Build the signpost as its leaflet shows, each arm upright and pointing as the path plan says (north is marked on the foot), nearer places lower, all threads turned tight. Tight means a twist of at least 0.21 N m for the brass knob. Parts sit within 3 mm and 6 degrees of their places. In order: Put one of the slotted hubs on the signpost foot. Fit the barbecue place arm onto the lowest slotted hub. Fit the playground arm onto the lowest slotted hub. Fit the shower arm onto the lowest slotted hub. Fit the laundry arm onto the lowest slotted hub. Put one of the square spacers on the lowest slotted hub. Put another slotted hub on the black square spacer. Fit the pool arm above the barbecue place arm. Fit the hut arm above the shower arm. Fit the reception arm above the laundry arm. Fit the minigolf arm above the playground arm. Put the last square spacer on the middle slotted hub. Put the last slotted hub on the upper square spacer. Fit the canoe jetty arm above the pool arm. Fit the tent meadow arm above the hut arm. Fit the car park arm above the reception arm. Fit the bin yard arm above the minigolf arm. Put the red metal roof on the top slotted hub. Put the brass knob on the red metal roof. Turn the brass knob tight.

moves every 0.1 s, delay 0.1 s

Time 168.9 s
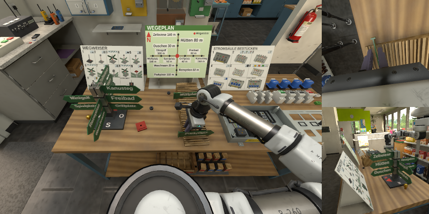C550 R531638328479598499494500600015e590573252

hold
hold
R499504500499500500500
R498509500499500501500
R499517500
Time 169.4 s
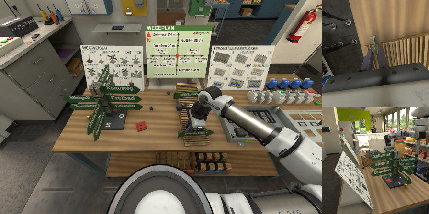C550 R532639328479598499494500600015e590574252

R500523500
R500525500
R500522500500500500485
R500514500
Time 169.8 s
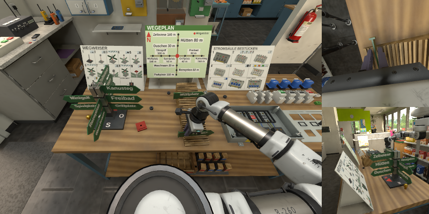C550 R531647328478598498494500600015e590578253

R501506500
hold
R500500500
hold
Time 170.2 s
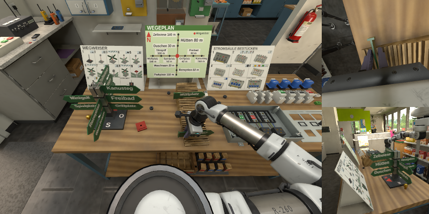C550 R531651328478598498494501600015e590580253

hold
hold
hold
R500493500
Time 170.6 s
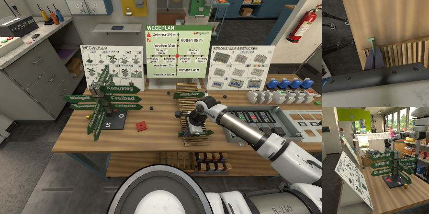C550 R531651328478598498494501600003e590580253

R497484500500501500500
R486474502500506499500
R472468503500512499500
R460466505500518499500
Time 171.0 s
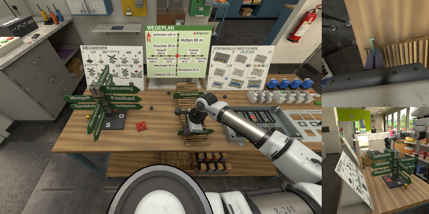C550 R530647328478598499496500600003e590577254

R453466505501521499500
R449467505501523499500
R448469505500524499500
R447470506500524500500
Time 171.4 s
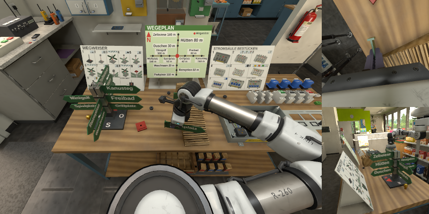C550 R514633330481598504522500598003e588567266

R447470506500523500500
R446471506500523500500
R446472506500524500500
R446473506501524501500e460475547
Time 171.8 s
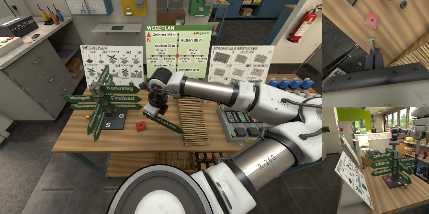C550 R489619333485598510557500582003e578554287

R446473506501524501500e459486547
R446473507500524501500e455498550
R446474508500523501500e450497547
R445476510501523501500e445499544
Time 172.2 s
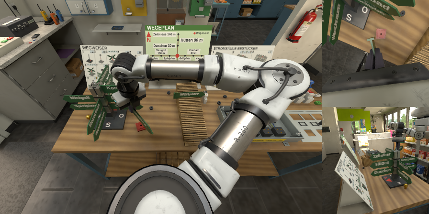C550 R467607336490598514581500558003e561547307

R445476511501523500500e442500540
R446477514501523501500e438500534
R446479516501522501500e440489523
R450483518502521501500e442485515
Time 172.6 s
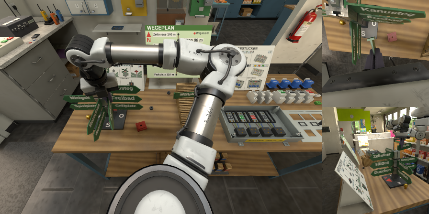C550 R444597341495598517596500528003e537546324

R455486519502518501500e448495513
R470493518501512500500e464508512
R484499515501507500500e479510508
R494501509
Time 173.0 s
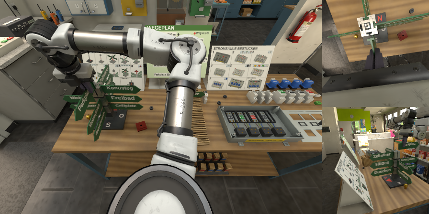C550 R426592348500598519600500504003e516545330

hold
hold
hold
R501500501499500501500
